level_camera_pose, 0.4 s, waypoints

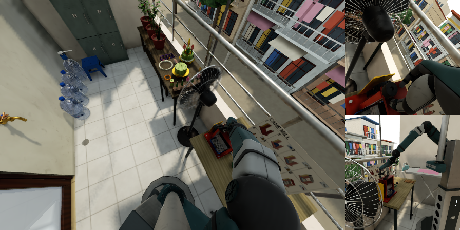R 336 693 291, 0 100 0, 53 0 85, 19, tips 16 23 125, 15 70 125, 6 44 74. Base. Head 125 61. Camera 895, 0 87 49, 100 0 0
R584673323500600500553500585019t500500500i500500500m500500500 B500500500 E500500

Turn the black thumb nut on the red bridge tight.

R577673329500600500548500588019i500499500 E499500
